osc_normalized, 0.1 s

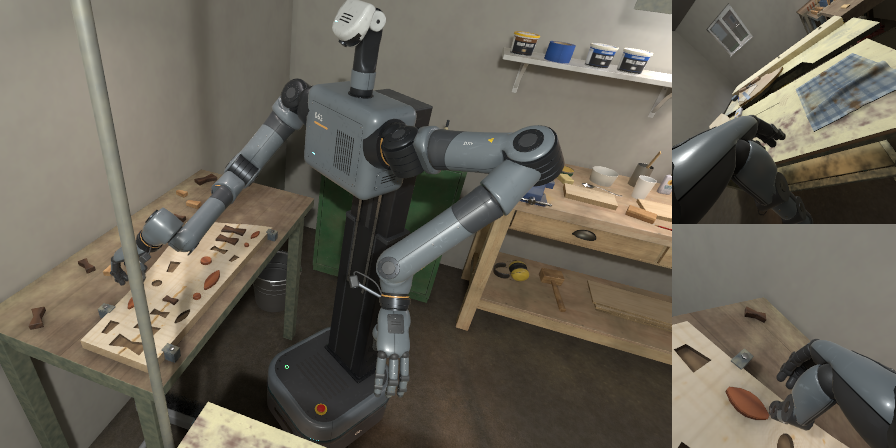R 646 -183 910, 1 0 -100, 67 -75 0, 28, tips 17 25 123, 26 70 125, 6 69 125, -13 40 67. L 322 456 985, 1 0 -100, -60 -80 0, 96, tips 17 13 122, 29 -106 123, 6 -107 125, -18 -107 121. Base. Camera 832 808 1725, -57 -62 -54, -77 63 11

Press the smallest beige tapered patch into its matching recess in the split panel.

[0.024, -0.134, -0.003, 0.001, 0.001, -0.013, 0.38, 0.000, 0.000, 0.000, 0.000, 0.000, 0.000, 0.000, 0.000, 0.000, 0.000, 0.000, 0.000, 0.000, 0.000, 0.000, 0.000, 0.000, 0.000, -1.00, 0.000, 0.000, 0.000, 0.000, 0.000, 0.000, 0.000, 0.000, 0.000, 0.000, 0.000, 0.000, 0.000, 0.000, 0.000]
